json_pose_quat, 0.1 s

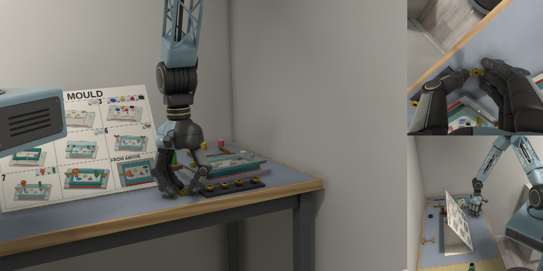R 599 -112 824, 0 -1 -100, -9 100 -1, 30, tips 0 -25 174, 30 21 176, 0 29 179, -30 21 176. Camera -428 -617 1198, 90 39 -21, 39 -92 -5
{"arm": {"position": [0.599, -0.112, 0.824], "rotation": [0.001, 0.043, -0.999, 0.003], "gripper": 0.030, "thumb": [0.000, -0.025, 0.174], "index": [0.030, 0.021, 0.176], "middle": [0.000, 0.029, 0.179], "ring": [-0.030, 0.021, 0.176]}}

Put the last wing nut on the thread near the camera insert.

{"arm": {"position": [0.599, -0.112, 0.827], "gripper": 0.016, "thumb": [0.000, -0.017, 0.172], "index": [0.030, 0.020, 0.176], "middle": [0.000, 0.018, 0.176]}}
